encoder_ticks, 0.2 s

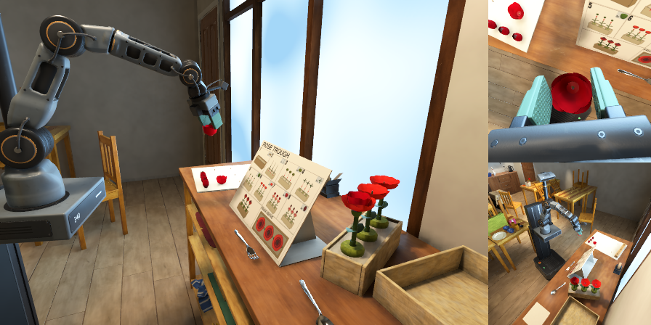R joints -14 20 92 17 46 143, 576 168 348, 34 30 -89, 66 -75 0, 49. Torso joints 577. Base. Camera 562 -840 500, 12 95 -28, 99 -13 0
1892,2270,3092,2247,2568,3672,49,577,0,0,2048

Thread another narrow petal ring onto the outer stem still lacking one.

1893,2268,3094,2248,2568,3670,39,577,0,0,1975
